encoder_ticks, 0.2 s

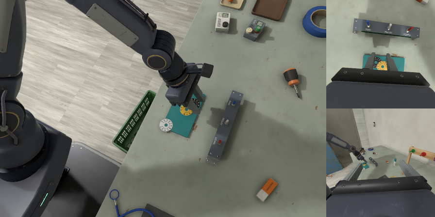R joints -9 -3 -5 135 93 46 43, 384 -38 337, 48 86 -15, 88 -48 3, 110. L joints -105 -31 -141 106 -33 17 162, 434 484 44, 48 -3 -87, 6 -100 6, 32. Torso joints 495. Camera 516 232 677, -25 29 -93, 88 46 -9
1946,2019,1993,3582,3101,2575,2534,110,858,1692,440,3257,1669,2247,3888,32,495

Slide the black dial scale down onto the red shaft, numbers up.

1946,2019,1993,3582,3102,2575,2534,110,971,1630,559,3226,1741,2326,3802,32,495
